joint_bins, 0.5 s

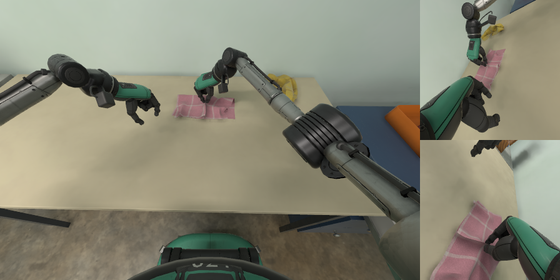R joints 73 1 -45 39 65 -64 -60, 671 21 817, 17 -4 -98, 21 98 -1, 0, tips 15 41 125, 16 54 126, 6 45 63, -10 43 56, -22 42 51. L joints 56 64 -47 112 79 -62 -7, 506 202 885, -1 0 -100, -70 72 1, 25, tips 15 -19 124, 15 -74 125, 6 -43 74, -10 -40 66, -21 -39 59. Torso joints 214. Base. Head 0 45. Camera 148 0 1253, 58 0 -81, 0 -100 0

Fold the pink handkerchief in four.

131 130 129 136 127 121 135 0 128 126 129 128 130 129 128 128 128 128 128 128 128 128 128 128 128 128 128 128 128 128 65 128 128 128 128 128 128 128 128 128 128 128 128 128 128 128 128 128 128 128 128 128
